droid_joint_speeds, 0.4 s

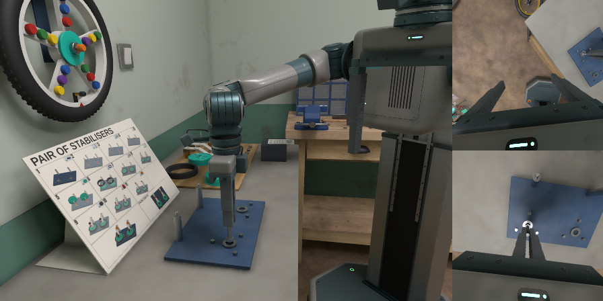R joints 77 13 -79 79 75 -95 108, 665 -18 82, 0 0 -100, -69 -72 0, 8. L joints 107 52 -89 107 104 -100 71, 563 301 304, 0 0 -100, 26 -97 0, 128. Torso joints 678. Base. Camera 978 519 442, -48 -83 -29, -86 51 -4

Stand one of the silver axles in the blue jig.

[-0.02, 0.00, -0.01, -0.02, -0.02, 0.02, -0.01, 1.00, 0.00, 0.00, 0.00, 0.00, 0.00, 0.00, 0.00, 0.00, 0.000, 0.000, 0.000, 0.000]
